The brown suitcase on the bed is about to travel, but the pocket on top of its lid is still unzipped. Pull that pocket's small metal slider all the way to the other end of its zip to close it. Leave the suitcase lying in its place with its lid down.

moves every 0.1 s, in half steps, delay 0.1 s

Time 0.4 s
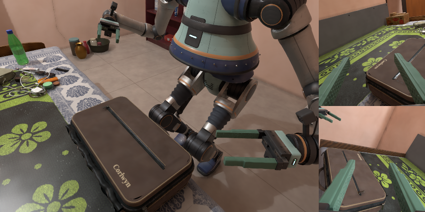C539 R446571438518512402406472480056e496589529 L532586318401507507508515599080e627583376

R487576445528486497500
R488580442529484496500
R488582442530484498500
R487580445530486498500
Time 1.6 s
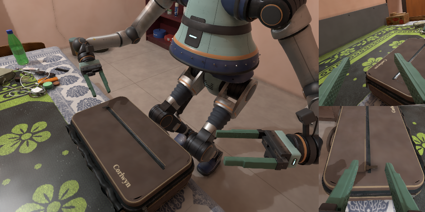C539 R441615407545557432417499444048e464585499 L532586318401507507508515599080e627583376

hold
hold
R502502499500500500492
R509516489
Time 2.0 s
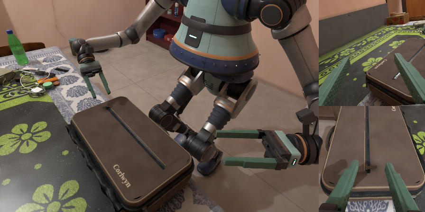C539 R441616406545558432417500444048e463585498 L532586318401507507508515599080e627583376

R515534477
R516540474
R513538478
R509528486
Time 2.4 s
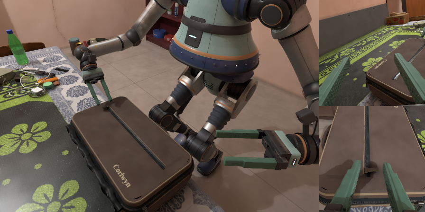C539 R444623402546558433417500444040e465586495 L532586318401507507508515599080e627583376

R506520491
hold
hold
hold
R501502502500500500460
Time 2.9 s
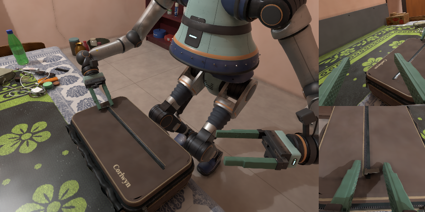C539 R446626400546558433417500444040e466587493 L532586318401507507508515599080e627583376

hold
hold
hold
hold
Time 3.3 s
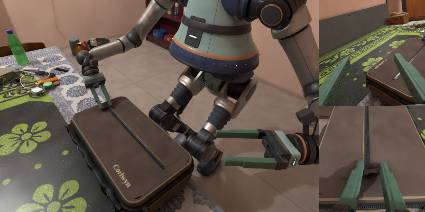C539 R446626400546558432417500444028e466587493 L532586318401507507508515599080e627583376

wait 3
R500502500
Re485486513
Re472476523
R502502499e470472524
Re473472520
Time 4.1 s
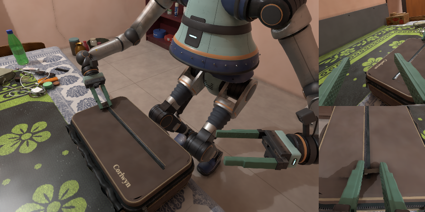C539 R446626400546558433417500444027e463584495 L532586318401507507508515599080e627583376

Re473472517
Re473472514
R503502498e475474510
R512502489e487486499
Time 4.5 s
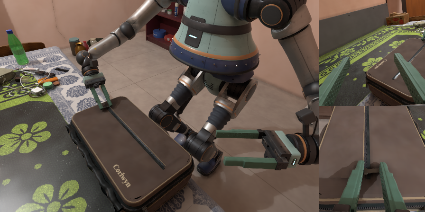C539 R445626400546558432417500444027e457578499 L532586318401507507508515599080e627583376

R524504472e499500488
R543504451
R549504442
R558504433499500498500e506510461
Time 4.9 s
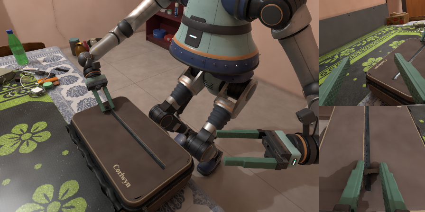C539 R450626395546558433417500444027e455577497 L532586318401507507508515599080e627583376

R563504427
R565504423499502498500
R567504422
R565504423498500497500
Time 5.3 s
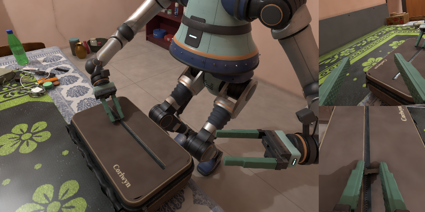C539 R462626379546558432417500444027e457579486 L532586318401507507508515599080e627583376

R567504422
R566504424
R566504424499502498500
R567504422498502497500
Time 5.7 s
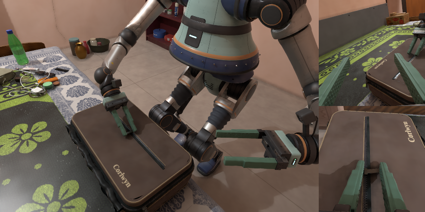C539 R475626363546556432418500443027e461580473 L532586318401507507508515599080e627583376

R568504423
R566504424498502497500
R565504426
R558504433
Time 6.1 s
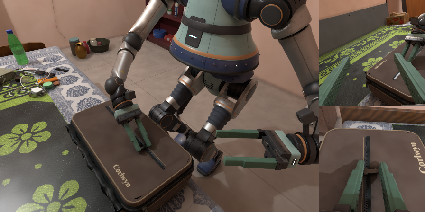C539 R487626348547555431417499444027e469580457 L532586318401507507508515599080e627583376

R550504443499502498500
R541504455
R532504466499502498500
R525504477
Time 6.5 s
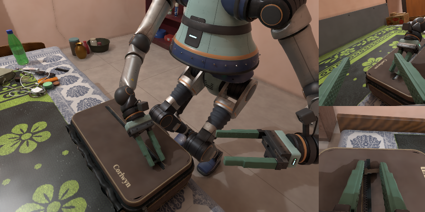C539 R499626334547554430418499443027e478576444 L532586318401507507508515599080e627583376

R518504484e514490482
Re506494491
R511504495
hold
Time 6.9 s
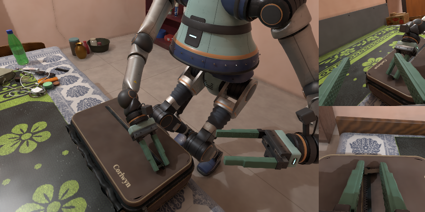C539 R501626331547554430417499444027e480574441 L532586318401507507508515599080e627583376

hold
R505502496500500497540
R502498499500500497540
R500492500499502498540
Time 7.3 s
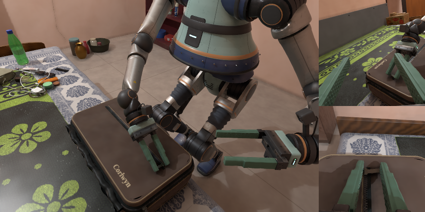C539 R501626331548553430418500443033e480574440 L532586318401507507508515599080e627583376

R497484500500502500540
R493468500500500500533
R484452502
R468438504
